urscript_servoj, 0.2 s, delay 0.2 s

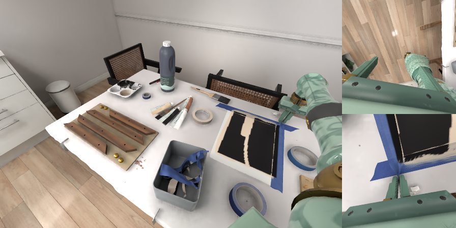R joints 48 62 13 23 68 -104 -145, 340 -771 762, 0 0 -100, 87 49 0, 7. L joints 20 136 -6 110 163 -94 38, 385 433 1091, 0 0 -100, 0 -100 0, 110. Torso joints 233. Base. Head -29 44. Camera 184 -39 1271, 63 -35 -69, -48 -88 0
servoj([0.8397, 1.0788, 0.2228, 0.4101, 1.1867, -1.8197, -2.5317]) # right
rq_move(238) # right
servoj([0.3478, 2.3702, -0.1025, 1.9215, 2.8394, -1.6466, 0.6697]) # left
rq_move(0) # left
set_torso([0.233])
set_base([0.000, 0.000, 0.0000])
set_head([-0.4984, 0.7640])

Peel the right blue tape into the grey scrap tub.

servoj([0.8487, 1.0767, 0.2170, 0.3968, 1.1824, -1.8068, -2.5435]) # right
rq_move(255) # right
servoj([0.3454, 2.3716, -0.1001, 1.9208, 2.8406, -1.6466, 0.6704]) # left
set_base([0.000, 0.000, 0.0002])
